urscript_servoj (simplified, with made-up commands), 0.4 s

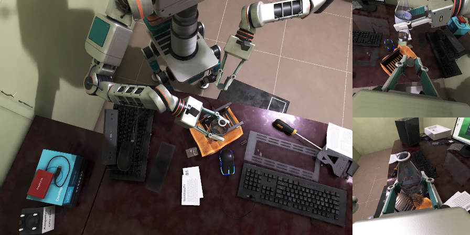R joints 44 48 -27 114 -132 64 -16, 670 -217 266, 69 59 -43, 65 -76 0, 57. L joints 88 20 -78 119 -148 76 26, 513 -113 269, 43 -64 -64, -83 -56 0, 27. Torso joints 250. Camera 764 -463 1111, -25 14 -96, 49 87 0
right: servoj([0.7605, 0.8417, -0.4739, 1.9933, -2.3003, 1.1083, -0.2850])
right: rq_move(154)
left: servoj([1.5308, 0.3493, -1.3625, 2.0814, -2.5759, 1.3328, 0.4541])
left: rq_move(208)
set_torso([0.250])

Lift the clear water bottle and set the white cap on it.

right: servoj([0.8146, 0.6924, -0.5989, 2.1111, -2.4653, 1.1909, -0.1842])
right: rq_move(157)
left: servoj([1.6411, 0.5616, -1.2262, 2.1742, -2.3607, 1.4068, 0.3560])
left: rq_move(224)
